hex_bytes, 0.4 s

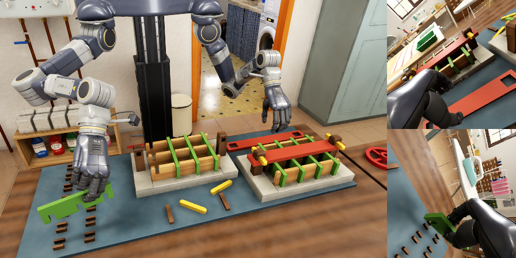R -243 461 421, -39 90 -22, 48 -1 -88, 5, tips 15 35 124, 25 55 126, 7 55 126, -10 41 57, -21 41 52. L 281 503 797, -5 100 -5, -28 4 96, 55, tips 15 -12 124, 21 -82 125, 4 -82 125, -12 -82 122, -28 -84 109. Base. Camera 596, 0 55 83, 100 -1 0

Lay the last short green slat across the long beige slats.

9A26775D863E8314A5FFF8008008008008008008008008007F58127F37F68167EB7F880C94079C7FC7EE6D1800800800800800800800800800800800800800800800800800800
